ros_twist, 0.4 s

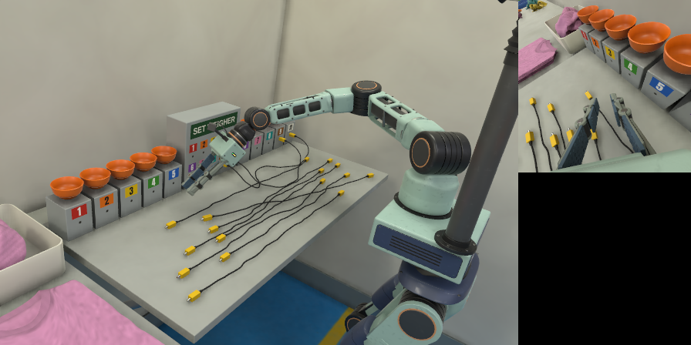R 632 224 915, 31 64 -71, 90 -44 -1, 28. Camera -142 1078 1518, 49 -76 -42, -81 -58 11

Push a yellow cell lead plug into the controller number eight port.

twist: {linear: {x: -0.038, y: 0.172, z: -0.054}, angular: {x: 0.01, y: 0.00, z: 0.45}}
gripper: {position: 0.028}
